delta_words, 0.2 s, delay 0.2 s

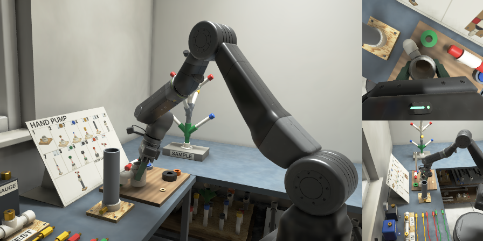R -138 410 993, -34 94 -8, -22 0 98, 58. Base. Camera 476, 1 20 98, 100 -6 0

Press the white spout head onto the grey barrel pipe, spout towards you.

R left 6 up 69 near 19 ccw 24 close 10 B500500500
